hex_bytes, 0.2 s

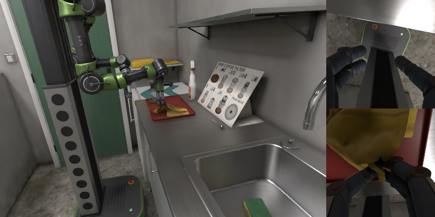R -43 383 1061, 0 100 1, 21 1 -98, 0, tips 0 -9 145, 12 4 146, -12 3 147. L -247 371 1199, 0 100 0, 32 0 -95, 40, tips 0 29 145, 12 -28 146, -12 -28 147. Base. Camera 453, -2 36 93, 100 6 0

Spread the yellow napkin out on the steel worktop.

74996777C804808856FFF80080080080080C815800800800800800800800800800AE1800800800800800800800800800800800800
